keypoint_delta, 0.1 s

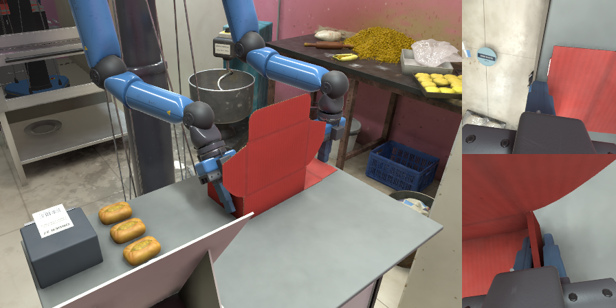R 8 541 694, 38 79 -47, -79 1 -62, 16. L 273 559 947, 0 100 1, -81 0 -58, 0. Base. Camera 604, 0 50 87, 100 0 0

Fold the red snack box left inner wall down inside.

R502511500495497493502497499 L492492507509499479516499484 B500500500
